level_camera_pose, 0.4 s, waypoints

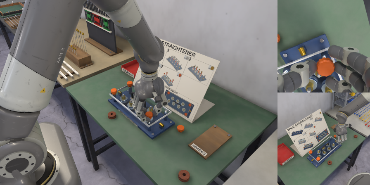R 23 605 668, 0 100 -1, -97 0 -23, 27, tips 0 -23 175, 30 15 176, 0 27 179, -30 15 176. Base. Camera 725, -2 60 80, 100 4 0
R506651417500600499403500477027t500500500i500500500m500500500r500500500 B500500500

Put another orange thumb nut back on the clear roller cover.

R505656418500600500414500449012t500509497m500487496
